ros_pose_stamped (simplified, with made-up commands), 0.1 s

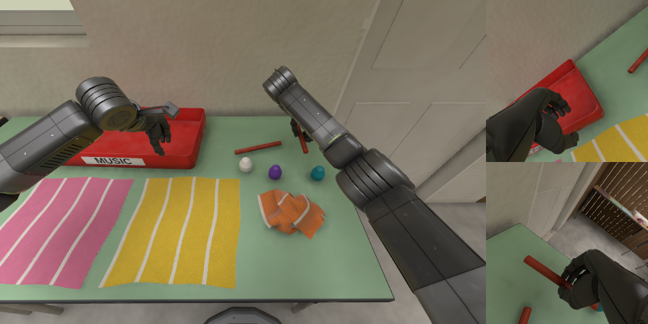R 669 -195 79, 10 1 -99, 9 -100 0, 13, tips 16 34 124, 21 62 125, 4 62 125, -12 60 122, -27 60 109. L 558 227 126, 0 0 -100, -100 -3 0, 39, tips 15 -20 124, 21 -74 125, 4 -74 125, -13 -75 122, -28 -76 110. Base. Head 0 40. Camera 143 1 511, 67 0 -74, 0 -100 0
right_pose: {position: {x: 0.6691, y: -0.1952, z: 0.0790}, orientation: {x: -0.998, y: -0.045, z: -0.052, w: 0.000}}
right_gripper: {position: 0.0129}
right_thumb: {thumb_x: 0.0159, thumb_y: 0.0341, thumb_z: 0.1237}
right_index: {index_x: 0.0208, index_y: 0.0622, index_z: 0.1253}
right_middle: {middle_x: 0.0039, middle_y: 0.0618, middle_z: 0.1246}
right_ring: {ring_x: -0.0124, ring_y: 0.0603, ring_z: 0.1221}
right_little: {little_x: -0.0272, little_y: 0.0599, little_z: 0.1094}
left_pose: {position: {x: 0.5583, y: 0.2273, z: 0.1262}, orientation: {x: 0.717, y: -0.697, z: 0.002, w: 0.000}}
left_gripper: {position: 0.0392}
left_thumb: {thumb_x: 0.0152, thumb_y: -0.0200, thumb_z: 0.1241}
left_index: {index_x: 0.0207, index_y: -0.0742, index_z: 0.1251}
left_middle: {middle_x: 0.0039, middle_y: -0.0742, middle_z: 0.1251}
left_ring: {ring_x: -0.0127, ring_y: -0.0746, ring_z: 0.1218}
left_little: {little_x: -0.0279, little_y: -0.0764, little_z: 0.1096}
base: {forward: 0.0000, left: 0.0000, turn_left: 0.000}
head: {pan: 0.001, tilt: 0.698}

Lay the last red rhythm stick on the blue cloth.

right_pose: {position: {x: 0.6565, y: -0.2078, z: 0.1125}, orientation: {x: -0.991, y: -0.122, z: -0.051, w: 0.006}}
right_gripper: {position: 0.0006}
right_thumb: {thumb_x: 0.0152, thumb_y: 0.0511, thumb_z: 0.1177}
right_index: {index_x: 0.0202, index_y: 0.0519, index_z: 0.1221}
right_middle: {middle_x: 0.0043, middle_y: 0.0576, middle_z: 0.1238}
right_ring: {ring_x: -0.0117, ring_y: 0.0571, ring_z: 0.1211}
right_little: {little_x: -0.0271, little_y: 0.0599, little_z: 0.1094}
left_pose: {position: {x: 0.5766, y: 0.1945, z: 0.1270}, orientation: {x: 0.732, y: -0.681, z: 0.004, w: -0.006}}
left_gripper: {position: 0.0393}
left_thumb: {thumb_x: 0.0149, thumb_y: -0.0201, thumb_z: 0.1241}
left_index: {index_x: 0.0206, index_y: -0.0742, index_z: 0.1251}
left_middle: {middle_x: 0.0039, middle_y: -0.0738, middle_z: 0.1251}
left_ring: {ring_x: -0.0126, ring_y: -0.0747, ring_z: 0.1217}
left_little: {little_x: -0.0278, little_y: -0.0758, little_z: 0.1096}
base: {forward: 0.0000, left: 0.0000, turn_left: 0.001}
